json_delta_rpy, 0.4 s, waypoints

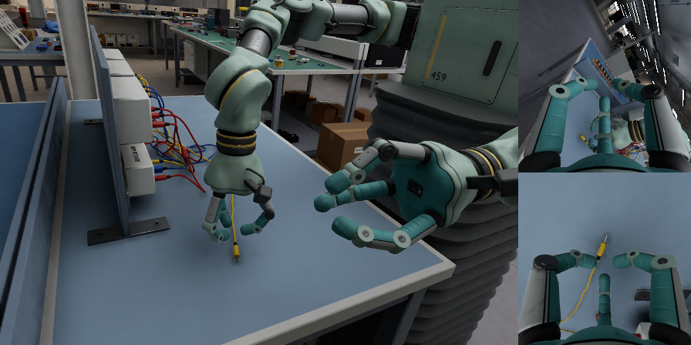R 592 17 38, 2 7 -100, 89 -46 -1, 26, tips 0 -21 133, 18 11 133, -18 10 133. L 569 221 216, 98 -14 -10, 10 -1 99, 26, tips 0 21 147, 18 -10 146, -18 -11 146. Base. Camera 771 426 384, -42 -78 -46, -90 44 8

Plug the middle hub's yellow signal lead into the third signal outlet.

{"right": {"position": {"x": 4.8, "y": 18.1, "z": -31.9}, "rotation": {"roll": 0.0, "pitch": 0.0, "yaw": 0.8}, "thumb": {"thumb_x": 0.0, "thumb_y": -0.3, "thumb_z": 0.0}, "index": {"index_x": 0.1, "index_y": 0.1, "index_z": -0.1}, "middle": {"middle_x": -0.1, "middle_y": 0.1, "middle_z": -0.1}}, "left": {"position": {"x": 0.3, "y": 0.7, "z": -0.3}, "thumb": {"thumb_x": 0.0, "thumb_y": -0.4, "thumb_z": -0.3}, "index": {"index_x": 0.5, "index_y": -0.5, "index_z": -0.1}, "middle": {"middle_x": -0.1, "middle_y": -0.1, "middle_z": 0.0}}, "base": {"forward": 0.0, "left": 0.1, "turn_left": 0.0}}
